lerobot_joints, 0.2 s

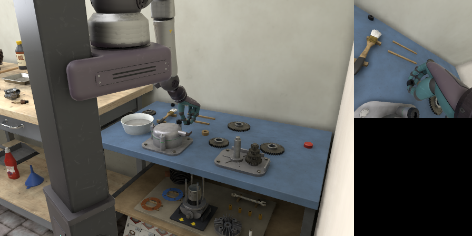R joints -36 83 -1 88 39 -29 -8, 506 254 56, 0 0 -100, 100 6 0, 11, tips 16 35 123, 24 63 125, 4 59 124, -10 40 60, -21 40 55. Torso joints 950. Base. Camera -314 -638 572, 60 70 -38, 76 -65 -1
{"j1.pos": -36.0, "j2.pos": 82.8, "j3.pos": -1.4, "j4.pos": 87.9, "j5.pos": 38.9, "j6.pos": -28.9, "j7.pos": -7.7, "grip.pos": 12, "thumb_x.pos": 15.6, "thumb_y.pos": 35.2, "thumb_z.pos": 123.0, "index_x.pos": 24.5, "index_y.pos": 63.1, "index_z.pos": 125.0, "middle_x.pos": 3.9, "middle_y.pos": 59.4, "middle_z.pos": 124.1, "ring_x.pos": -9.7, "ring_y.pos": 40.0, "ring_z.pos": 60.2, "little_x.pos": -21.0, "little_y.pos": 39.5, "little_z.pos": 54.7, "t1.pos": 950.1, "forward.pos": 0.0, "left.pos": 0.0, "turn_left.pos": 0.0}

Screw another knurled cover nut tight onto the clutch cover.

{"j1.pos": -28.7, "j2.pos": 75.7, "j3.pos": 2.9, "j4.pos": 96.4, "j5.pos": 15.1, "j6.pos": -30.0, "j7.pos": -8.0, "grip.pos": 0, "thumb_x.pos": 17.1, "thumb_y.pos": 61.2, "thumb_z.pos": 112.0, "index_x.pos": 21.5, "index_y.pos": 47.1, "index_z.pos": 119.5, "middle_x.pos": 5.4, "middle_y.pos": 48.0, "middle_z.pos": 118.6, "ring_x.pos": -9.7, "ring_y.pos": 41.0, "ring_z.pos": 57.3, "little_x.pos": -21.0, "little_y.pos": 40.5, "little_z.pos": 52.7, "t1.pos": 950.1, "forward.pos": 0.1, "left.pos": 0.0, "turn_left.pos": 0.0}
